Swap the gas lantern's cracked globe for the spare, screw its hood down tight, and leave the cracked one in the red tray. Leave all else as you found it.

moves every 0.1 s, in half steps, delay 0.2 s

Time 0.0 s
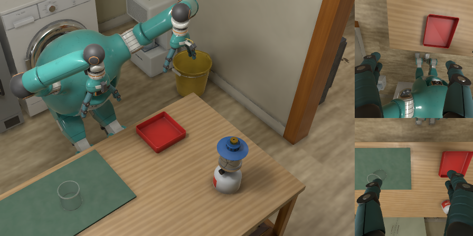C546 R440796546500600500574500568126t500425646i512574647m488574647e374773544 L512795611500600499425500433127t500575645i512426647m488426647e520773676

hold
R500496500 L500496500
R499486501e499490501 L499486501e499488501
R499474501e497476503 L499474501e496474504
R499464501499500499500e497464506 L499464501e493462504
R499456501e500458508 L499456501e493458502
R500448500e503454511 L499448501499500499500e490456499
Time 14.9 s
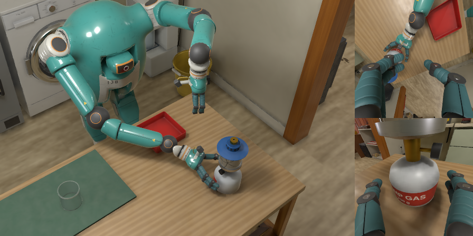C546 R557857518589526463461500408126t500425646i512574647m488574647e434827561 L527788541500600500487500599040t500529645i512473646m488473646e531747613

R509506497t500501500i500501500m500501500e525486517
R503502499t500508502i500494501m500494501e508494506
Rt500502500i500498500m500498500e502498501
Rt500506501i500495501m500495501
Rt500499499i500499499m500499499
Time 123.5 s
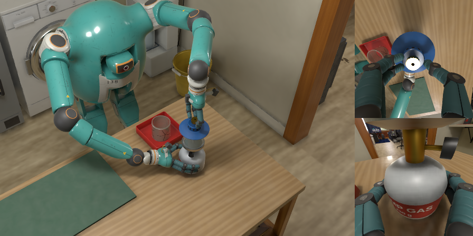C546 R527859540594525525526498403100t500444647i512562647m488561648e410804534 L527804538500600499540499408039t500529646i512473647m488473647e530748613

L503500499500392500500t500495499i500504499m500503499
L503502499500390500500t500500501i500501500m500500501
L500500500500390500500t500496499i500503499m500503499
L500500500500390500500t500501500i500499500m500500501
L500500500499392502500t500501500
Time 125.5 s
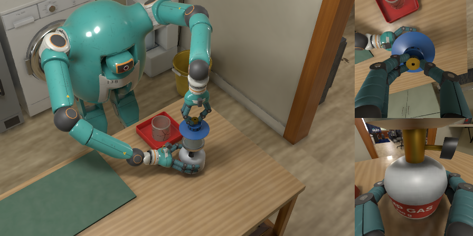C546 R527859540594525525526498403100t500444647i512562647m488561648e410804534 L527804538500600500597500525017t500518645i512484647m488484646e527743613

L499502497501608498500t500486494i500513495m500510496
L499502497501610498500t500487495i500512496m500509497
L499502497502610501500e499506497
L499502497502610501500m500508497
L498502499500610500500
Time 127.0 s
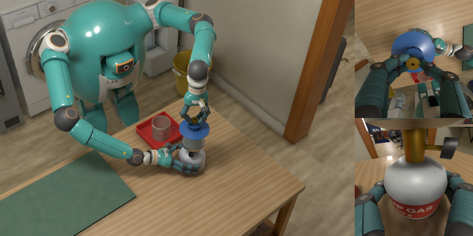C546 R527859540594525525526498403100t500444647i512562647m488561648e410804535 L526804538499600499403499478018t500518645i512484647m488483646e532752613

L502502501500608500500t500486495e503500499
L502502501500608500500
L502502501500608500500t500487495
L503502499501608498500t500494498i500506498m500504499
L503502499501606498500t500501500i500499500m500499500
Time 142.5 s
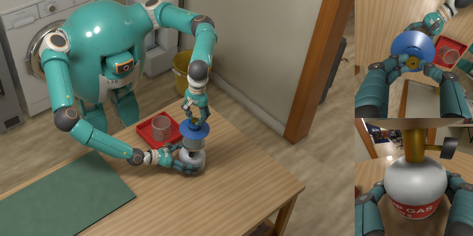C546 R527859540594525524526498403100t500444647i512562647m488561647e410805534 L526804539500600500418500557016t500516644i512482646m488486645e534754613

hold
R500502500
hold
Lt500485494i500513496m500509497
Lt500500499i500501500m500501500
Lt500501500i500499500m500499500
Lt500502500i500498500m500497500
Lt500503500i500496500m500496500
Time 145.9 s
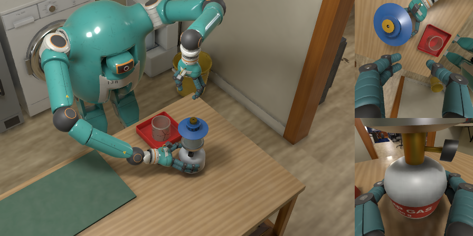C546 R527857539594526524526499403100t500444647i512561647m488560648e409803534 L520788560500600500415500553050t500534646i512467647m488467647e544743630

hold
hold
R505498496500502500500
R513498492500506500500
R521498488500512500500
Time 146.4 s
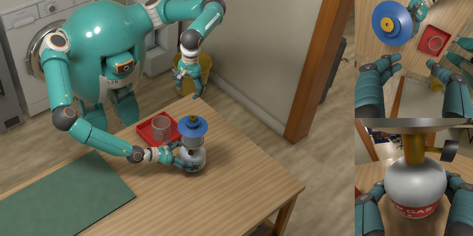C546 R527856539594525524525498403100t500444647i512561647m488560648e408802533 L520788560500600500415500553050t500534646i512467647m488467647e544743630

R527496482500516500500
R535496478500520500500
R541496475498524499500
R544498472498526499500
R545496470500526500500
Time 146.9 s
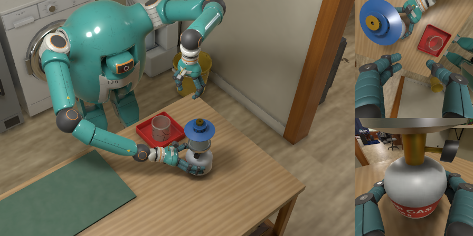C546 R535855534596526511512498401100t500444647i512561647m488560648e411807535 L520788560500600500415500553050t500534646i512467647m488467647e544743630

R545496470500526500500
R544496472500526500500
R544496472500526500500
R547496471498526499500
R547496471498526499500
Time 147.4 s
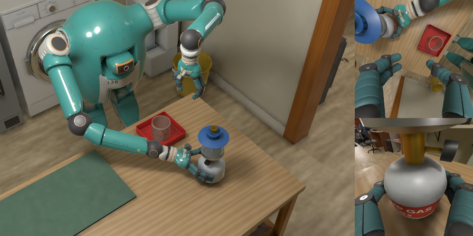C546 R546855527596526490490498400100t500444647i512561647m488560648e418821545 L520788560500600500415500553050t500534646i512467647m488467647e544743630

R543496474498526499500
R536496479498522499500
R530498484500516500500
R525496488500512500500
R518498495498508499500
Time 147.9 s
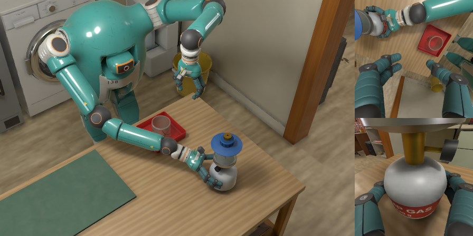C546 R558856517591526467466498406100t500444647i512561647m488560648e434828562 L520788560500600500415500553050t500534646i512467647m488467647e544743630

R507506500
R503508499498502499500
R501510498
R500508500
R499504502
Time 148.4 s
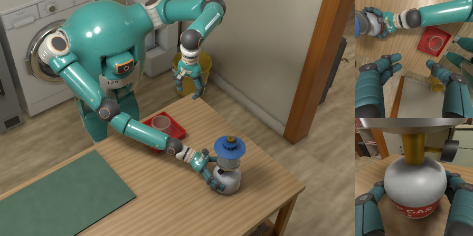C546 R561857516589526462462498408100t500444647i512561647m488560648e442825568 L520788560500600500415500553050t500534646i512467647m488467647e544743630

R499502502
hold
hold
R500496500
hold
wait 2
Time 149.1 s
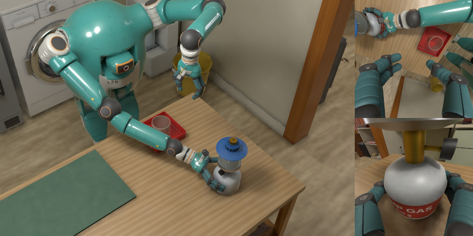C546 R561858516589525462461498408100t500444647i512561647m488560648e443824568 L520788560500600500415500553050t500534646i512467647m488467647e544743630

R500500500t500518501i500486502m500484502
Rt500503500i500498500m500497500
Rt500499500i500501500m500501500
Rt500498500i500502500m500502500
Rt500497501i500503501m500503501
Rt500492500i500506500m500506500
Rt500489500i500508500m500509500
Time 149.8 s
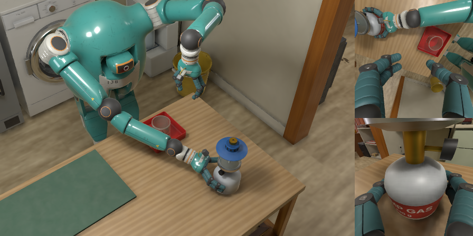C546 R561858516589525462461498408105t500442647i512564647m488563647e444824568 L520788560500600500415500553050t500534646i512467647m488467647e544743630

Rt500489498i500505499m500506499
Ri500502500
hold
Rt500498500
hold
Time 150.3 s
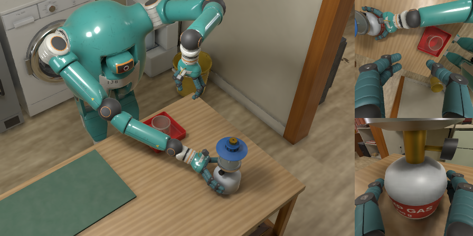C546 R561859516589525462461498408126t500429646i512572647m488572647e444824568 L520788560500600500415500553050t500534646i512467647m488467647e544743630

R495500504
R482498509
R469492513
R459486513
R451480515500500500500
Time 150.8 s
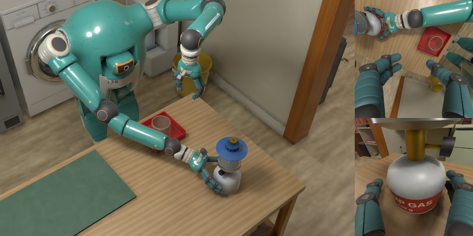C546 R560859517589525462461498408126t500427646i512572647m488572647e440828568 L520788560500600500415500553050t500534646i512467647m488467647e544743630

R440474519
R432466521
R426462522
R430462520e431532498
R447470517e447520495
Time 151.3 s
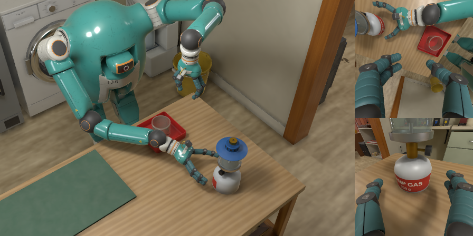C546 R543852522589526462461498408126t500427646i512572647m488572647e422844570 L520788560500600500415500553050t500534646i512467647m488467647e544743630

R469480510
R487492505
hold
hold
hold
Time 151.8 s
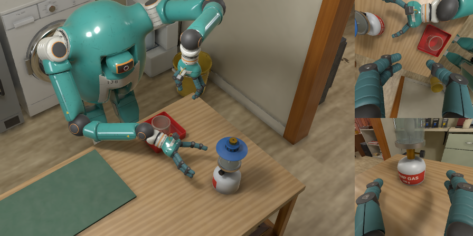C546 R532846525589526462461498408126t500427646i512572647m488572647e410849569 L520788560500600500415500553050t500534646i512467647m488467647e544743630

hold
hold
hold
hold
hold
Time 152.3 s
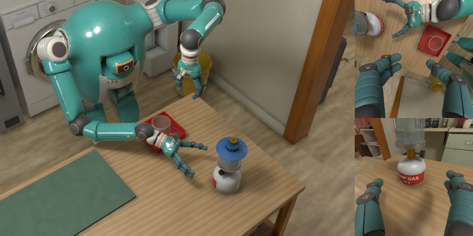C546 R532846525589525462461498408126t500427646i512572647m488572647e410849569 L520788560500600500415500553050t500534646i512467647m488467647e544743630

hold
hold
hold
hold
hold
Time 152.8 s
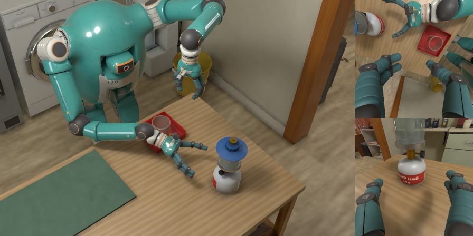C546 R532846525589525462461498408126t500427646i512572647m488572647e410849569 L520788560500600500415500553050t500534646i512467647m488467647e544743630

done
